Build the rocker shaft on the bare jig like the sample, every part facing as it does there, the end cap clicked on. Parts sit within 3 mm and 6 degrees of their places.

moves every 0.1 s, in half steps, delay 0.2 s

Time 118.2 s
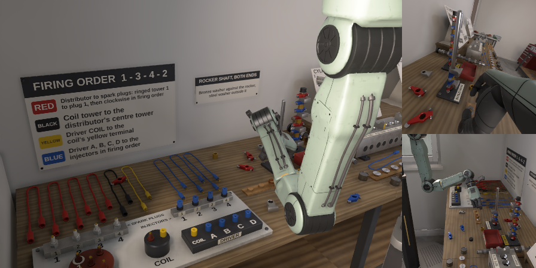C524 R570651527488594532593500536022t522528629i522585631m508552589r487548579e566627414

R500532500e499540504
R500518500e498530506
hold
hold
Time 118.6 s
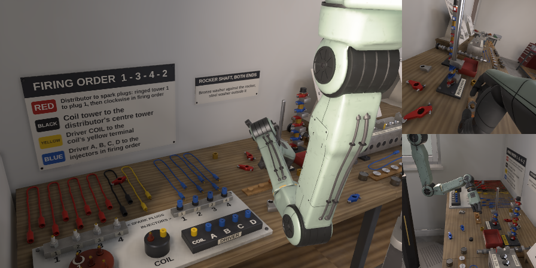C524 R570658527488594532593500536022t522528629i522585631m508552589r487548579e566635414

hold
hold
R498500501500502500500
R479492515500506500500
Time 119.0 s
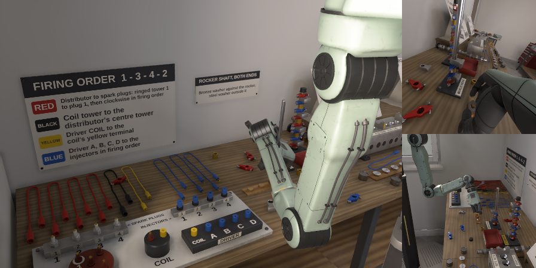C524 R570658527488594532593500536022t522528629i522585631m508552589r487548579e566635414

R455484533500510500500
R435478550500514500500
R428476562500516500500
R429472571500518500500
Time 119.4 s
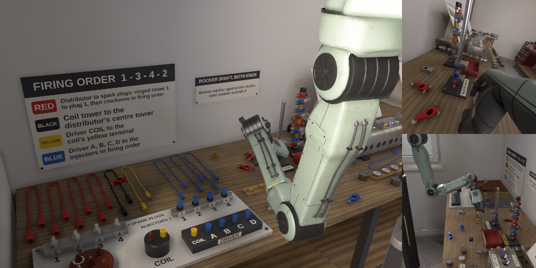C524 R562655533490594533596500529022t522528629i522585631m508552589r487548579e562633424

R439472574500520500500
R464476573499520502500
R491482572499518502500
R517488572500518500500
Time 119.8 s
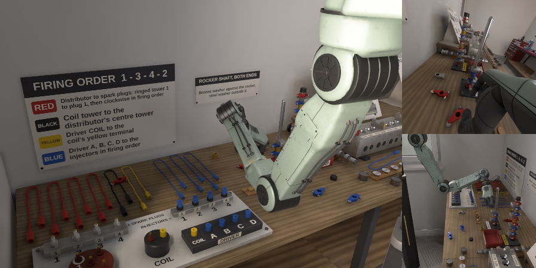C524 R550650549496594534599500514022t522528629i522585631m508552589r487548579e552625445

R532494570500518500500
R534508556500514500500
R525526536502510501500
R515548519502506501500
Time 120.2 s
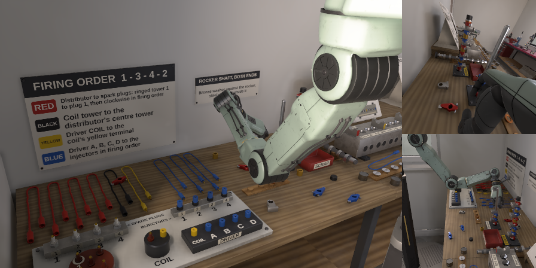C524 R555649564500594534600500501022t522528629i522585631m508552589r487548579e550615460

R506564508
R501558502
R501540498
R499520498
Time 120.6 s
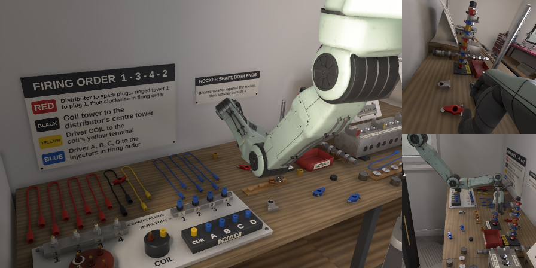C524 R557661567501594534600500498022t522528629i522585631m508552589r487548579e550614462

hold
hold
hold
hold
R500514515500502500500
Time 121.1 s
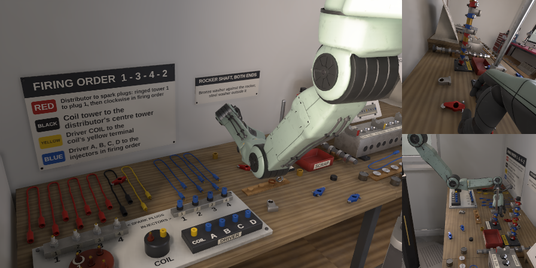C524 R557663567501594535600500498022t522528629i522585631m508552589r487548579e550615461

R502530530
R501536532500502500500
R500536527t500501500i500498500
R501532519500502500500t500505500i501495500
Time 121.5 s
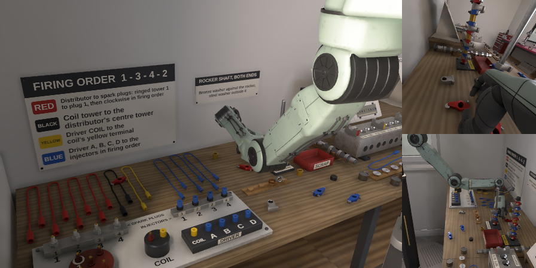C524 R557669572501594534600500497022t522528629i522585631m508552589r487548579e549610467

R500524513
R500514506i501495500
Rt500502500i500495500
Ri500495500
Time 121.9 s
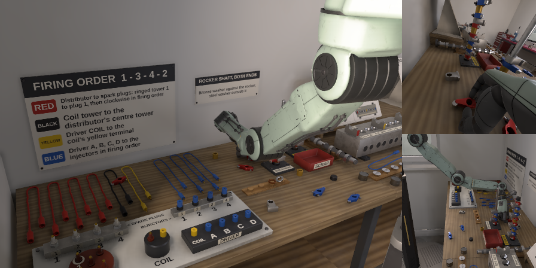C524 R557675575502594534600500496015t522532629i523580631m508552589r487548579e548605472

Rt500502500i500495500
Rt500503500i501495500
Rt500504500i500498500
Rt500501499i500498499
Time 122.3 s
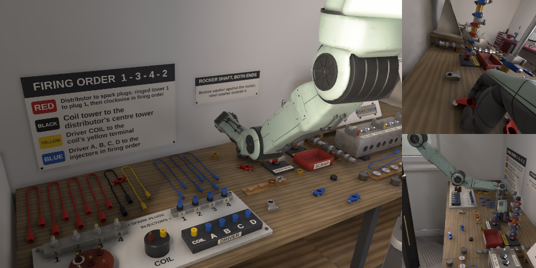C524 R557675575502594534600500496010t522534629i524574631m508552589r487548579e548605472

Rt501503497i501496497m500500497r500501497
R500496500t501506497i502493496m500500496r500500496
R498472499
R498446501500496500500t500506498i501492497m500500496r500500497
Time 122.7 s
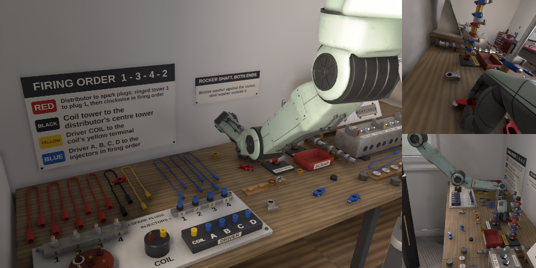C524 R557674575502594534600500496008t523536628i524574630m508552587r487549577e548605471

R493428504500484500500m500500496r500500497
R490420505500474500500m500500496r500500497
R491418510500468500500m500500496r500501497
R493418510500466500500m500500496r500501497
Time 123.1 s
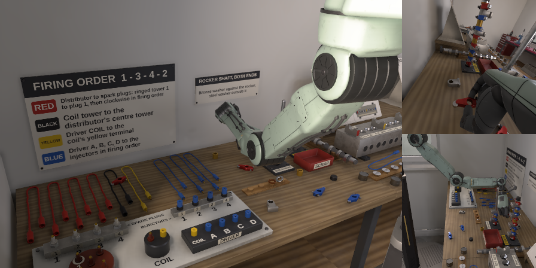C524 R555660576498594534600500507008t522536628i524574630m508552582r487548573e550610467

R498422508500464500500
R507422506500462500500m500501497r500501497
R515424506500462500500
R519426506500464500500
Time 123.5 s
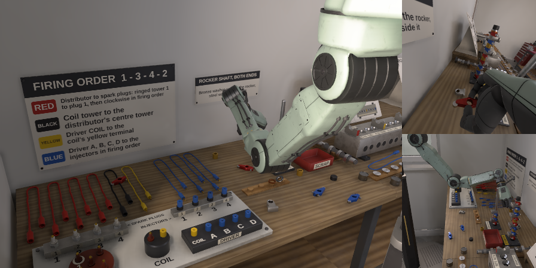C524 R555642578489594532594500534008t522536628i524574631m508553578r487550570e553613464

R524426505500464500500m500501499r500502499
R524426503502462501500
R527428500502464501500
R530432496500464500500
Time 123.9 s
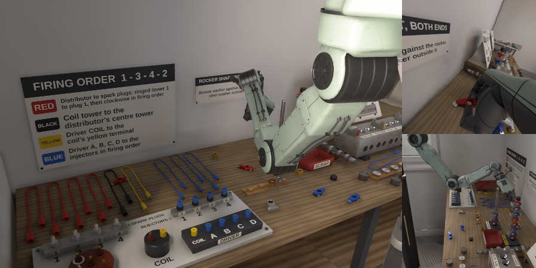C524 R559625579480594528581500559009t522536628i524574631m508554576r487552568e559613466

R534436491500462500500
R536440485499464502500
R538444476499464502500
R539450468500462500500
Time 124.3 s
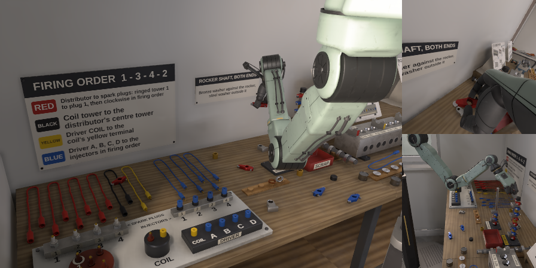C524 R566611576473594521561500579009t522536628i524574631m508554576r487552568e567611469

R541458460500462500500
R543462454498464499500
R544468450498466501500
R542474448499468502500
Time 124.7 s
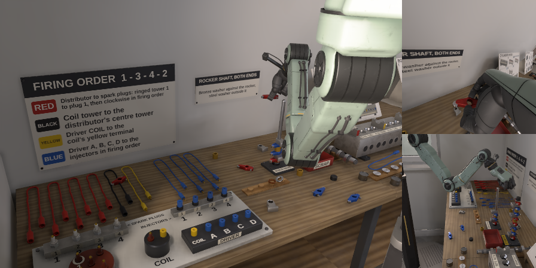C524 R575601567469594513536499593009t522536628i524574631m508554576r487552568e578610470

R533482458499476502500
R521490471498484501500
R509496484498492499500
R504500495
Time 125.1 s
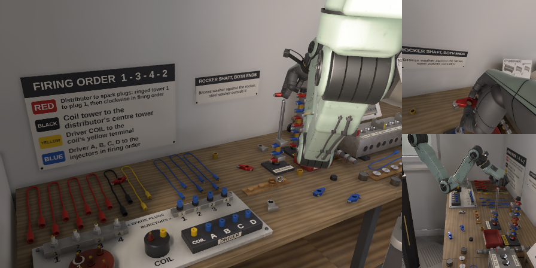C524 R582597558466594507518499598009t522536628i524574631m508554576r487552568e586609468

hold
hold
hold
R498512499499500504500
R498526499500500506500
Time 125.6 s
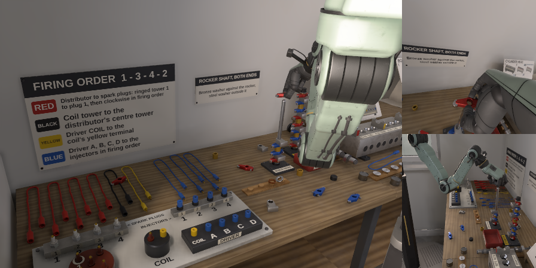C524 R582597557466594506517500599009t522536628i524574631m508554576r487552568e586609468

R499530498
R501530498
R500534500500496500500
R501546498500490500500
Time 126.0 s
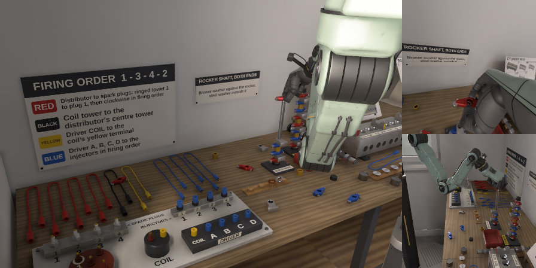C524 R582602557464593506517500599009t522536628i524574631m508554576r487552568e586612465

R501564498500484500500
R501580498500480500500
R501590498500480500500
R500594500500478500500
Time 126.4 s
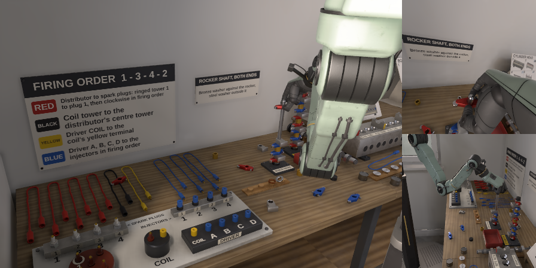C524 R582614557463593503508500600008t522537628i524574631m508554576r487552568e586616460

R500592500500478500500
R501584498500480500500t501504499i501494497
R501566498500486500500t500501499i500498499
R501546498502490501500t500499500i500501500
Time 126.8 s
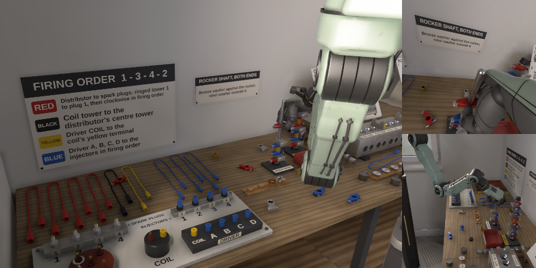C524 R582634557463593496491501600008t522537628i524574631m508554576r487552568e586619455

R501524498
Rt500499500
Rt500499500i500500499
Rt500496500i500502500
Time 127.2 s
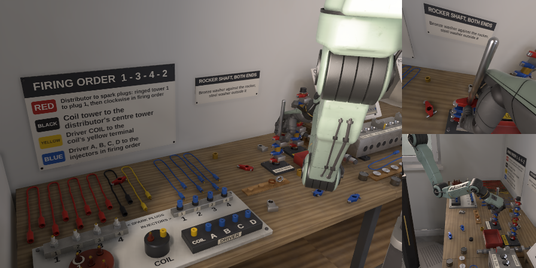C524 R582642557463593494485500599011t522535628i524576631m508554576r487552568e586620454

Rt500493500i499508499m500499504r500498503
Rt500493501i499511499m500498508r500497507
Rt500496500i499507499m500498509r500497508
Rt500499500i500502500m500499508r500499507
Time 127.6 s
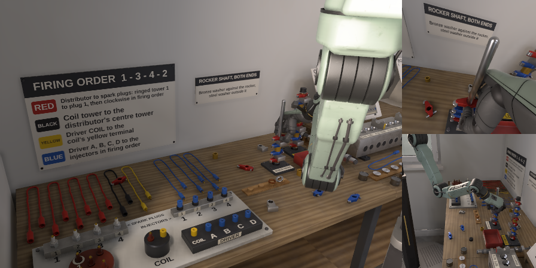C524 R582642557463593495485500599018t522530628i523581630m508553578r487551569e586620454

R500496500t500501500i500498501m499500507r500499506
R504478499t500502500i500499500m499501504r500500503
R514460502t500505499i500497499m500501499r500500499
R534462506t500501500i500499500m500500501r500500501
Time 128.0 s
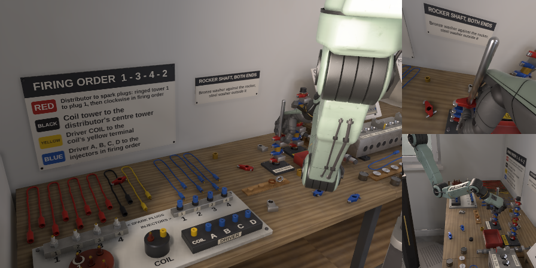C524 R582641557463593494485500599021t522528629i523585630m508552589r487548579e587619455

R549470510t500499500m500500501
R547460516498500499500
R533440522
R515420527
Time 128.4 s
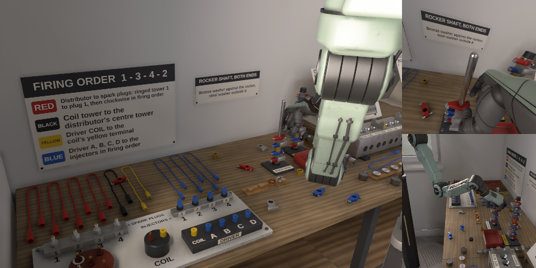C524 R590633559463593494485500599019t522530628i523583630m508552589r487548580e592614460

R499408531
R490402535
R485406535
R473418534
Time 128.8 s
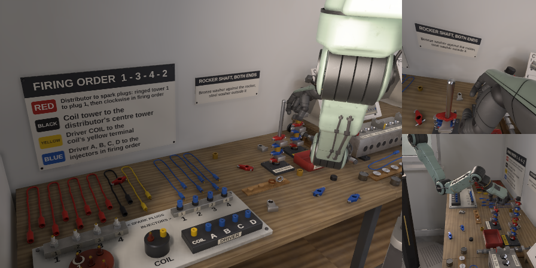C524 R592615565464593494485500599020t522529628i523584630m508552590r487548580e595604471

R457434533
R437464530501502498500
R422494525
R415526519502502499500
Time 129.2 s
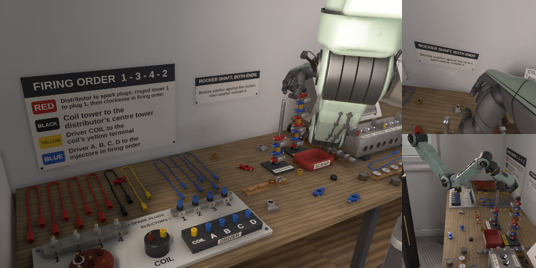C524 R585599573464593494485501599020t522529628i523584630m508552590r487548580e592595480

R415548513502504501500
R421564506500504500500
R428570504
R431576501501502498500
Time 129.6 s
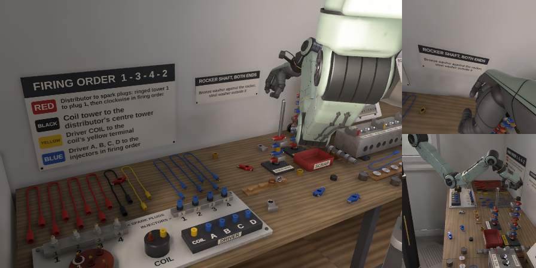C524 R567606577465593495487501599020t522529628i523584630m508552590r487548580e581601478

R436580498
R441584495502502501500
R443584496502504501500
R443586494
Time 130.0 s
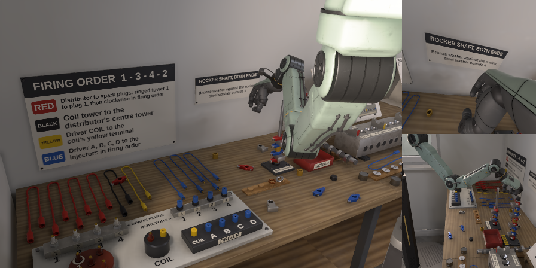C524 R552623577465594495489501599020t522529628i523584630m508552590r487548580e573608471

R443586494
R445586494500502500500
R445584494501504498500
R447580495
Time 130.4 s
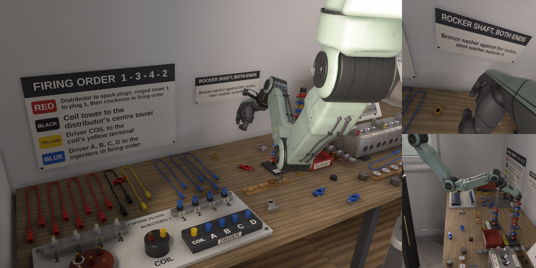C524 R539642576465594496490501600020t522529628i523584630m508552590r487548580e567614465

R453572497502502501500
R465552498
R478532498
R492514498
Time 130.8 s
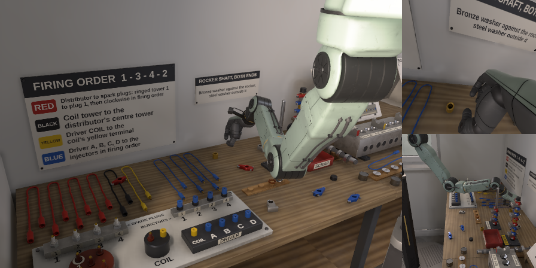C524 R528659575466594497492501600020t522529628i523584630m508552590r487548580e563616462

R498506499
R500500500
hold
hold
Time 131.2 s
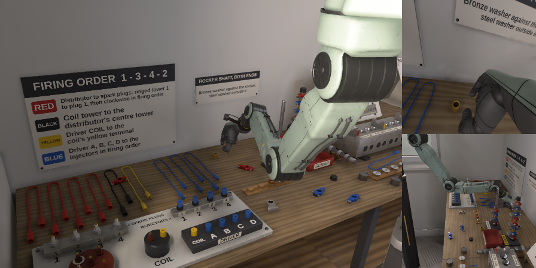C524 R526662574466594497492500600020t522529628i523584630m508552590r487548580e562617461

R485514500
R471530498
R466536496
R470536497t500501500i500498500
R478534498500502500500t500505500i500495500
